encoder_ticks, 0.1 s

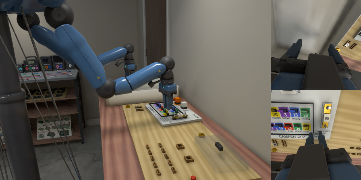R joints 24 21 92 0 -111 -10, 515 -408 90, 2 0 -100, -24 -97 0, 20. L joints -20 39 69 0 -108 0, 616 20 133, 0 0 -100, -34 -94 0, 94. Torso joints 738. Base. Camera -293 -1116 497, 62 74 -28, 76 -65 -4
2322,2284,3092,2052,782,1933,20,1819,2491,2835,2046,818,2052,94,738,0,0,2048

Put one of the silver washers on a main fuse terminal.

2357,2316,3036,2047,799,1992,0,1819,2491,2835,2046,818,2051,94,738,0,0,2048
